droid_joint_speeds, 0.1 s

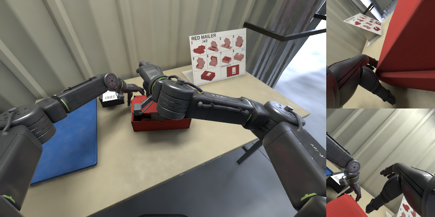R joints 71 22 -70 124 11 -79 66, 509 67 1060, 57 27 -78, 70 33 63, 81, tips 12 -11 103, 18 85 105, 4 90 105, -11 90 102, -24 87 86. L joints 73 33 -82 62 97 -43 -29, 666 145 833, 6 -7 -100, -66 75 -9, 81, tips 13 11 103, 18 -89 104, 3 -90 105, -11 -90 103, -23 -87 86. Torso joints 666. Base. Head 0 47. Camera 134 1 1336, 68 0 -73, 0 -100 0

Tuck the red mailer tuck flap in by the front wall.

[-0.21, 0.11, -0.14, -0.03, -0.10, 0.32, -0.05, 0.00, 0.000, 0.000, 0.000, 0.000, 0.000, 0.000, 0.000, 0.000, 0.000, 0.000, 0.000, 0.000, 0.000, 0.000, 0.000, 0.00, 0.04, -0.01, 0.06, -0.01, 0.00, 0.03, 0.00, 0.000, 0.000, 0.000, 0.000, 0.000, 0.000, 0.000, 0.000, 0.000, 0.000, 0.000, 0.000, 0.000, 0.000, 0.000, -0.001, 0.000, 0.000, 0.00, 0.00, 0.00]
